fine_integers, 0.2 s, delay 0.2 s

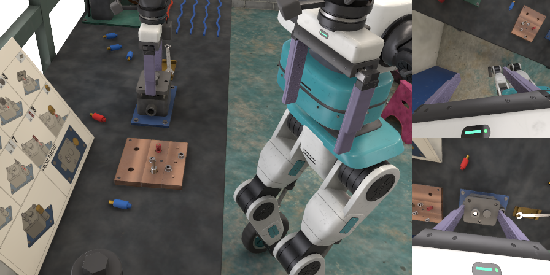R 444 -215 91, 0 0 -100, -50 -87 0, 99. L 370 310 305, 0 0 -100, 0 -100 0, 128. Base. Camera 802 740 727, -37 -68 -63, -90 44 6
44410,-21480,9079,-30341,8118,22,9871,37025,30976,30472,31409,15,12,12800,0,0,0

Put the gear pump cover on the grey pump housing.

44415,-21496,7251,-30338,8119,13,8872,37014,30977,30474,31410,13,12,12800,-7,-1,-2
